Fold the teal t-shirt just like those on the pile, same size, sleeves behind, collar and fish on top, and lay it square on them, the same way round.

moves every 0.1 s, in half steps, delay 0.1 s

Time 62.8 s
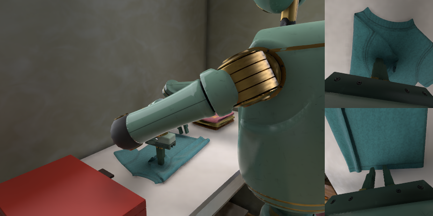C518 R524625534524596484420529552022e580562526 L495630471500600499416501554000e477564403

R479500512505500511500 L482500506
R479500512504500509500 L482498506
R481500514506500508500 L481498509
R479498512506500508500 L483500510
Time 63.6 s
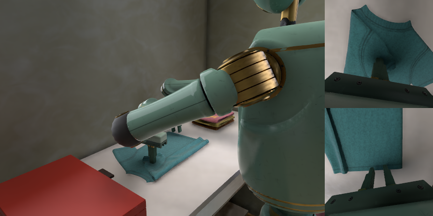C518 R515625540512599493417514554027e577561525 L487630475500600499416501554000e478563405

R483498510504500509500 L481500509
R484498512506500508500 L483500507
R485498511505500506500 L483498507
R484498509505500506500 L481498509501500502514
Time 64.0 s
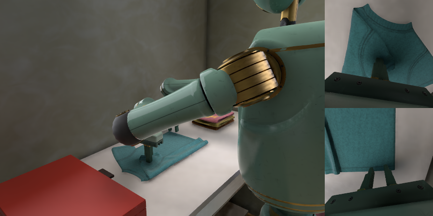C518 R511625543506600496416507554028e576560524 L483630477500600499416501554000e478563406

R486498508505500506505 L479492512503500500508
R489500508504500505500 L478486514
R489500505504500505496 L478482514500500500500
R491498504504500505500 L479482512498500501504
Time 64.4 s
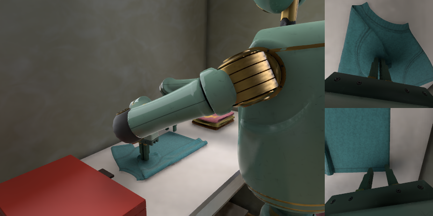C518 R508625545502600499416502554033e575559523 L478628479500600500416500554006e478562408

R495498504 L486488508
hold
hold
hold
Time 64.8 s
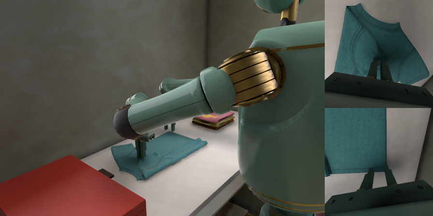C518 R506625546500600500416500554030e574559523 L475626481500600499416500554010e478560410

hold
hold
L511498512500502500505
L520498525500506500511
L527498534500508500500
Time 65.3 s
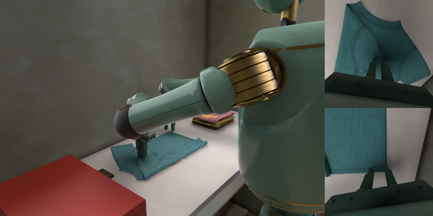C518 R506625545500600500416500554030e574559523 L477626483500600500416500555021e478560411

L530498538500510500508
L535498541500510500500
L537498545500510500506
L536498543501512502500
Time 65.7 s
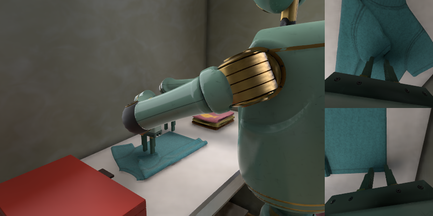C518 R506625546500600500416500554030e574559523 L483626491500600499420501560036e483561419

L534498540501510502505
R503498498 L530498535502508499500
R505500496500502500500 L524498530502508499500
R506500495 L515504517
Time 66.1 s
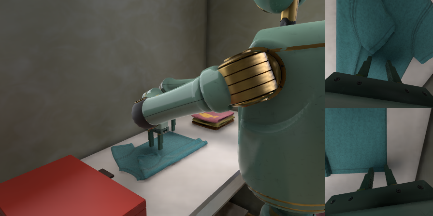C518 R507625545500600500416500554030e575559524 L490626499501600500425501566040e488561427

R506498495500502500500 L507512507
R506498495 L504518502
R508498494500504500500 L502518503
R508498494 L502518503
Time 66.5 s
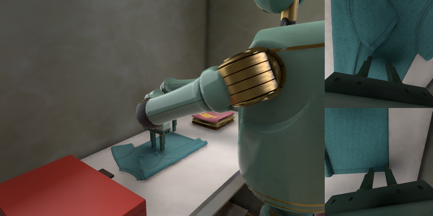C518 R508625544500600500417500556030e577560525 L492629501501600500426501567040e491561430

R510500493500504500500 L504514502
R511500495 L508508497
R511500495500504500500 L510504493
R510498493 L512504489
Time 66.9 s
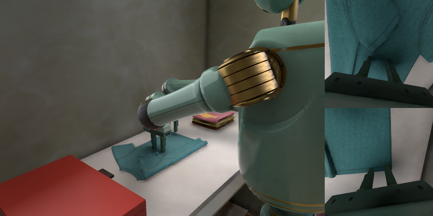C518 R510625543500600500418500558030e579562526 L493631501500600500426500567040e492563431

R510498493498504501500 L512504486
R510498493498504501500 L515504484
R510500493500504500500 L515504484
R511500492500504500500 L517504483
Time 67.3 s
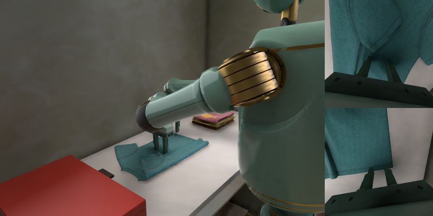C518 R512625542499600500420499560030e583563528 L495631499500600500426500567040e491563428

R511500492500504500500 L517504483
R510498493499504498500 L517504483
R511498495499504498500 L517504483
R511498495500504500500 L517504483
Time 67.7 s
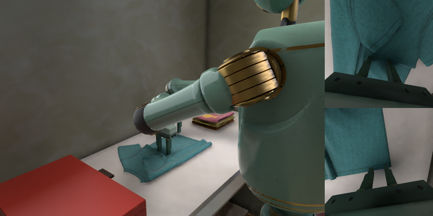C518 R514625540500600500422500563030e585564529 L498631496500600500426500567040e489564426

R510500493500504500500 L517504483
R510500493 L515504484
R508500494500502500500 L514504485
R508500494500504500500 L513504488
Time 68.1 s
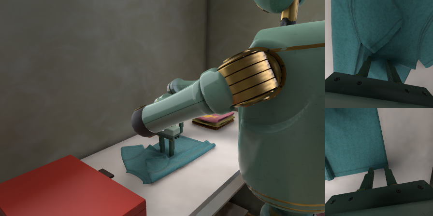C518 R516625539500600500424500564030e587565530 L501631493500600500426500567040e488565423

R508498494500504500500 L510502490
R508498494 L501492492
R506500495500502500500 L494478495
R505500496500502500500 L489468498
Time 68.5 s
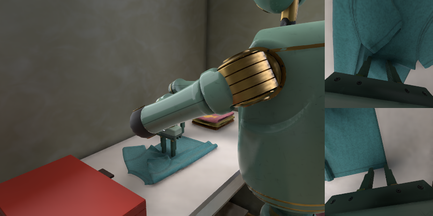C518 R518625538500600500425500566030e589565531 L503630492500600500426500567040e487565422

R505498496500502500500 L492468499
R503498498500502500500 L494480499
hold
R502500499 L500498500
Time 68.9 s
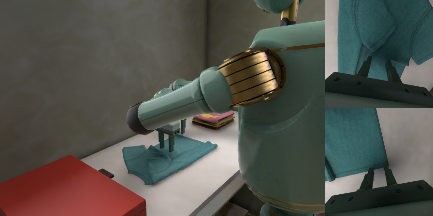C518 R518625537500600500426500567030e590566531 L501625492500600500426500567040e485562421

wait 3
R500498500
Re500506503 L500498500e494500502
R500496500e500512507 Le490504503
Re502516513 L502498499e487508502
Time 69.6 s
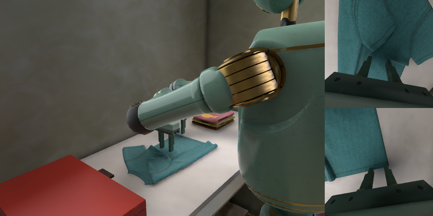C518 R518625537500600500426500567030e590566532 L501624492500600500426500567040e485562422

Re500516517 L500496500e485512503
Re500520520 Le482516506
Re501522522 Le479516505
Re499524523 Le477518506
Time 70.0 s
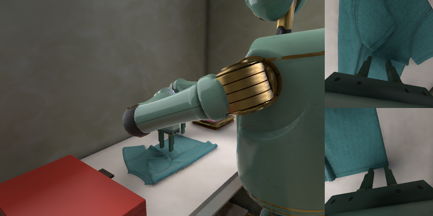C518 R519625537500600500426500567030e591570535 L501624492500600500426500567040e481565422

Re498524524 Le477518506
Re496524525 L500498497e477520509
Re496524525 Le477518509
Re495522524 Le478518511
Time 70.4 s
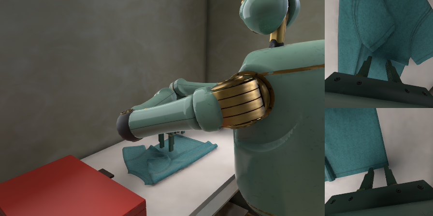C518 R518625537500600500426499567030e591575540 L501624492500600500426500567040e476569424

Re494520522 Le481516511
Re494516519 L502500499e483514510
Re496514518 Le485510511
R500500500e496512515 Le487508509
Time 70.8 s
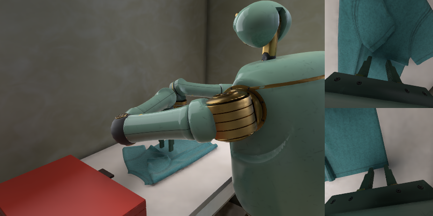C518 R519625537500600500426500567030e590580545 L501624492500600500426500567040e472572425

Re495510511 L502502499e490508507
R502502499 Le495506506
hold
R502500499
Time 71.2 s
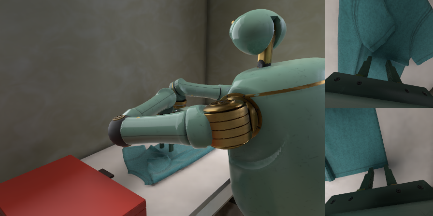C518 R518625538500600500426500567030e589582547 L501625492500600500426500567040e470574427

hold
hold
hold
L479498508498500501503
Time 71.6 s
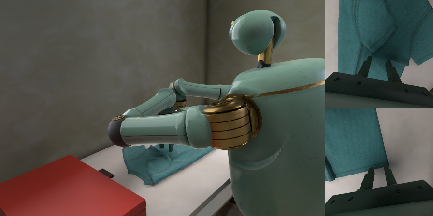C518 R519625537500600500426500567030e589582548 L501625492500600500426500567040e470574427

R499500498 L456496515498500501496
R497500500 L445494520500500500500
R497500500 L444494518
L447494519
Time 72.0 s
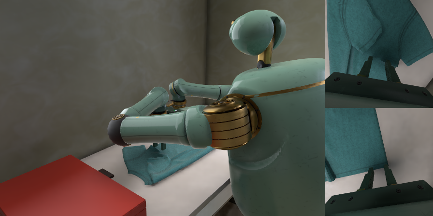C518 R518625537500600500426500567030e589582547 L492624495500600499426501567036e470573427

R497500500 L449494518501500502497
L456496515501500502507
R497500500 L464500511501498502500
R497500500 L467502512
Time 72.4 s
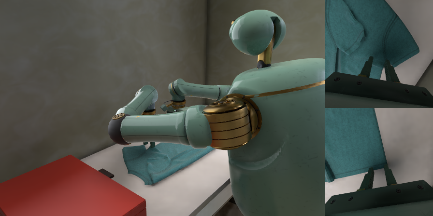C518 R517625538500600500426500567030e588582547 L482623498500600499426501567033e470573427

R497500500 L461504514500498500500
R497500500 L455506516500496500500
R497500500 L453506517501496502497
L451504518501496502507
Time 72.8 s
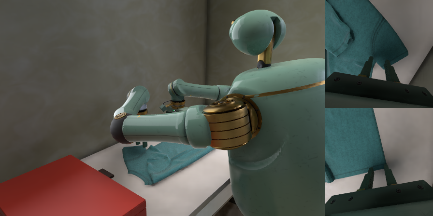C518 R517625538500600500426500567030e587582547 L473624502501600499424501565033e471573430

R498498501 L450502516
R498500501 L452502515501498502500
R497500500 L456504515501498502500
L463502514501498502500
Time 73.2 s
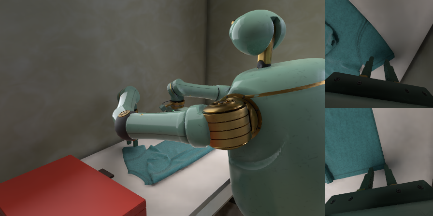C518 R516626538500600500426500567030e587582547 L462625505501600499423501564030e474573434

L471502511
R500498500 L485500506501498502503
L494498502
L500498500501500502496
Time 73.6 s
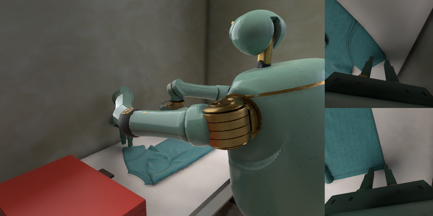C518 R516626538500600500426500567030e587582546 L457626507500600499422501563033e476572438

hold
L502498499500500500500
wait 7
R500504500 L502502499
R500508500 L500508497
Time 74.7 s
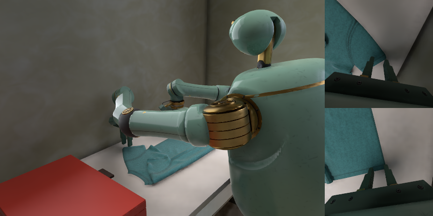C518 R516626538500600500426500567030e587582546 L457626507500600500422500563028e476572438

R502512499 L499512498
R502514499 L499514498
R502514499 L500516497
R500514500 L502516496
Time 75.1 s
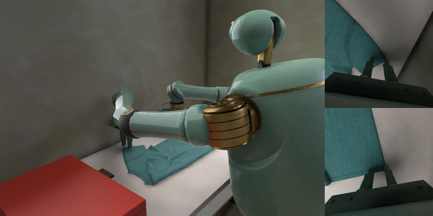C518 R516628538500600500426500567030e587584546 L457628507500600500422500563028e476573437

R499512498 L500514497
R500510497 L499510498
hold
hold
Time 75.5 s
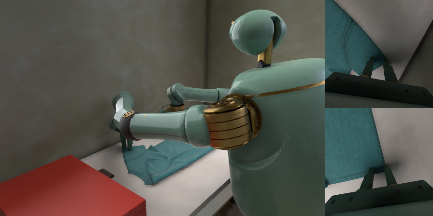C518 R516630538500600500426500567029e587585545 L457631507500600500422500563028e477574437

hold
R502506499 L500504497
R502506499500500500497 L500504497500500500497
R505506496 L502504496
R505506496500500500496 L504504495500500500497
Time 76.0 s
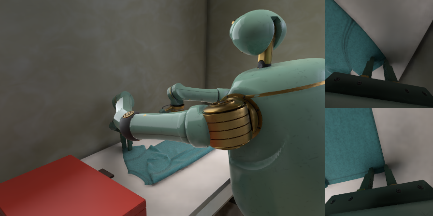C518 R516630538500600500426500567026e587585545 L457631507500600500422500563025e477574437

R506506495 L505504494
R505506496500500500497 L504504495500500500496
R505506496 L504504495
R505506496500500500496 L505504496497500500496
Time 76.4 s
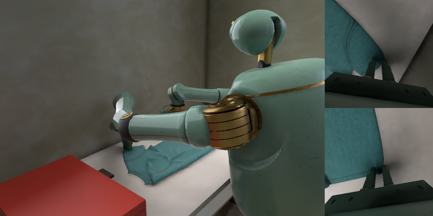C518 R517630537500600500426500567019e588585546 L458631506500600501422500563018e476575435

R506506495 L505504496
R505506496500500500497 L505504496500500500497
R505506496
R505506496500500500497 L504504495500500500497
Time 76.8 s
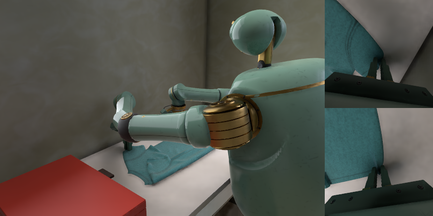C518 R517630537500600500426500567012e588585546 L459631505500600500422500563011e475575435

R505506496
R505506496
hold
hold
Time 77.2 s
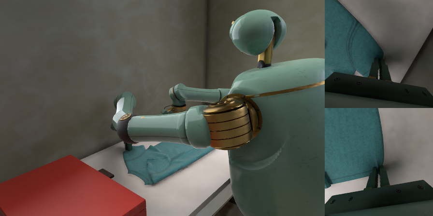C518 R518630536499600500426499567008e589585546 L459631505500600500422500563006e475575434

R502506499499500498497 L502504499499500498497
hold
L502504499500500500505
hold
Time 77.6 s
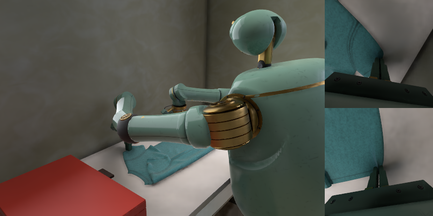C518 R518630536500600500426500567005e589585546 L459631505500600500423500563002e475575434

L500504497500500500495
R502506499500500500490
hold
hold
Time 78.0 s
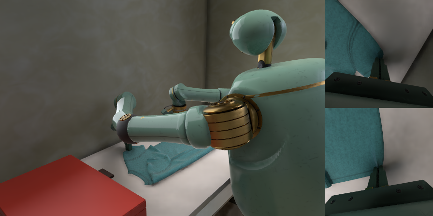C518 R518630536500600500426500567004e589585546 L459631505500600500423500563002e475575434

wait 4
R500500500 L498496497
R500496500 L496488495
R500494500 L495490494499498498500
L495494494
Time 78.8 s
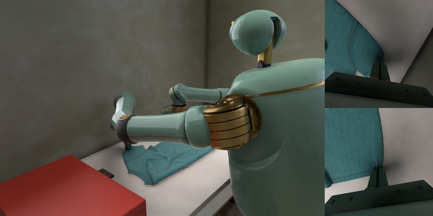C518 R518630536500600500426500567004e589585546 L459630504500600500423500563002e474575433

L494498492500496500500
R500500500 L491498491
R498498501 L490498490500496500500
L489498488500494500500
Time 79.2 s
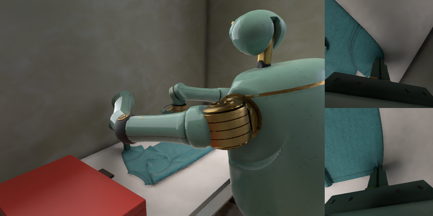C518 R518630536500600500426500567004e589585546 L457629503500600500421500562002e473575432

R498498501 L489498488500494500500
L489498488500496500500
R498498501 L490498490500496500500
L490498490500496500500
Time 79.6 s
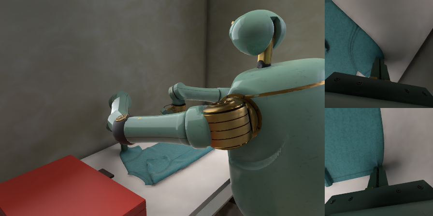C518 R517629536500600500426500567004e588584546 L455629501500600500419500559002e472575430

L491500491500496500500
R500498500 L495500494500496500500
L498498497
hold
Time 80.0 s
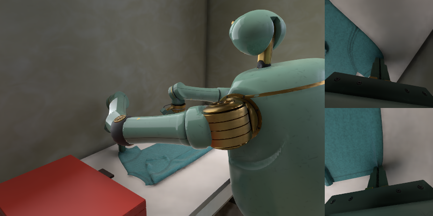C518 R517629537500600500426500567004e588584546 L453629499500600500417500556002e471575429

hold
L502500499
L502498499
R502498499 L502490499
R502494499 L502480499
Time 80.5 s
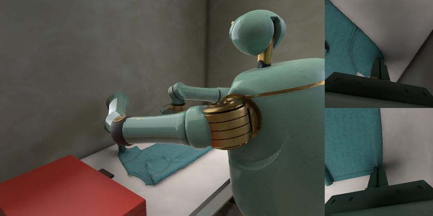C518 R517629537500600500426500567004e588584546 L453628499500600500417500556002e471574429

R502490499501500502500 L502474496501500502500
R502490499502500503500 L505470494
R503490498505500504500 L507470493500502503500
R505490496505500504500 L511470492502502503500
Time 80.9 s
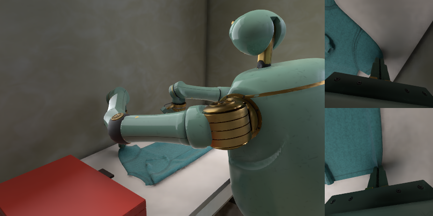C518 R517628537498600501426498567004e589584547 L454623498499600501417499556002e470572427

R505490496505500506500 L513468488502502503500
R505488494506500508500 L515466484502502503500
R507488493507500507500 L520468483504504505500
R508488494509500509500 L522470479505504506500
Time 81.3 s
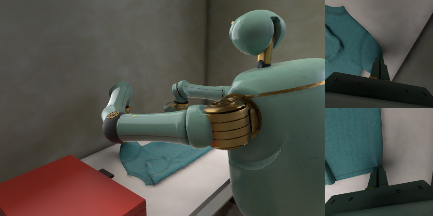C518 R518625536493600506426491567004e591583548 L456616496496600503419495558002e467570423

R508490494510500510500 L525470477505504506500
R510490493511500512500 L528472474505506506500
R510492490512500513500 L532474472506506508500
R512492489512500516500 L535478470506506508500
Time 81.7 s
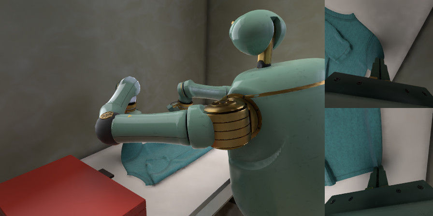C518 R520623534486598513427481566004e594584549 L462610491491599507421488561002e464567416

R512492489513500515500 L537480469506506508500
R513492491513500515500 L537484466506506508500
R512494489513500515500 L540488463507506510500
R513496488515500517500 L542492462505506511500
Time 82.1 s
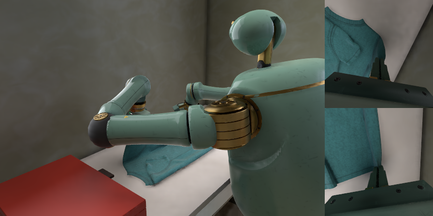C518 R522622532475594523430466563004e599585550 L469607484484598513425480563002e461565409

R513498488515500517500e521522495 L542498462505506511500
R513498488515500517500 L541502465507506510500
R513500488513500515500 L541506465506506508500
R512502489513500515500 L539510465506506508500e499512478
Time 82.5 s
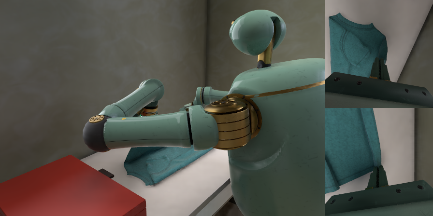C518 R525622530464588532435452559004e604589549 L478606476477595519430470565002e460565402

R512504489512500513500 L537514466506506508500
R512504489511500512500 L537518469506506508500
R511504492511500512500 L532522472505506506500
R510506493510502510500 L530524473505504506500
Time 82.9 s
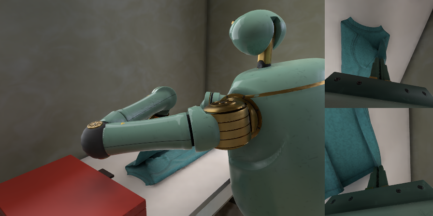C518 R527623527456581539440441554004e608592548 L486610469472593524435463566002e459567398

R509508491509500509500 L527526476504504505500
R507508493506500508500 L524526478502502506500
R508506494505500506500 L520528483501502504500
R506508495 L517530485
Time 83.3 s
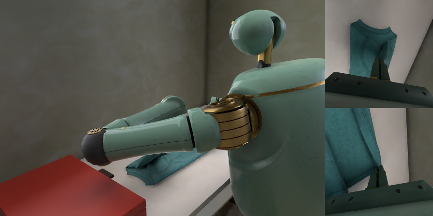C518 R529624526451576544444435551004e610595547 L491616464469591527438459567002e460571396

R505508496504500502500 L515530487
R502508496 L512528489
R503508498 L510526493501502502500
R503508498 L506526495
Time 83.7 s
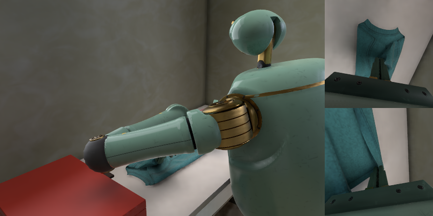C518 R530626525451574545445433550004e612597546 L494622462469591527438459567002e461575395

R502506499 L505526496
R502506499 L503522498
L502514499
hold
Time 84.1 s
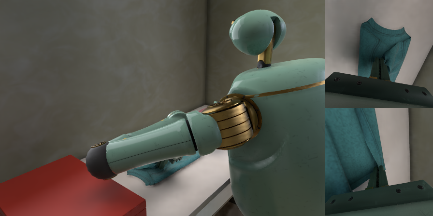C518 R530628525451574545445433550004e612598546 L494627461469591528439458567002e462580394

hold
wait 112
R497494502500500500514 L498496501500500500514
R494492505 L495496504502500499512
R495494504
